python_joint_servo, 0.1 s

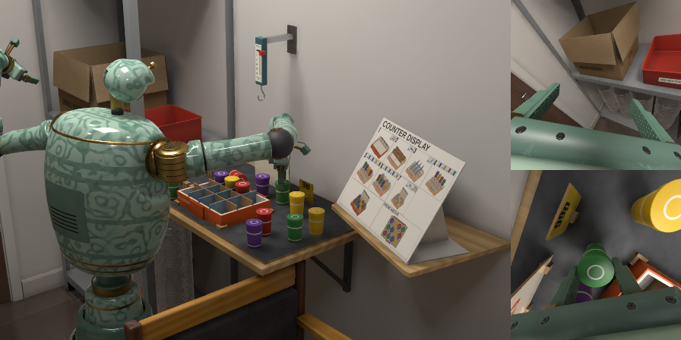R joints 106 41 -104 83 -114 99 -111, 561 -263 84, 0 0 -100, -85 -52 0, 51. L joints 143 119 -52 115 131 -132 20, 185 631 423, 82 41 -41, 16 -83 -53, 110. Torso joints 304. Base. Camera -1296 -1654 1033, 72 59 -36, 63 -78 -1
right.servo_j([1.853, 0.720, -1.815, 1.448, -1.982, 1.721, -1.936])
right.gripper.move(0.051)
left.servo_j([2.500, 2.079, -0.903, 2.012, 2.287, -2.301, 0.343])
left.gripper.move(0.110)
torso.move(0.304)
base.move(0.000, 0.000, 0.000)

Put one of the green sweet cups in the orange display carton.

right.servo_j([1.872, 0.722, -1.815, 1.455, -1.978, 1.740, -1.942])
right.gripper.move(0.047)
left.servo_j([2.500, 2.079, -0.902, 2.011, 2.287, -2.301, 0.342])
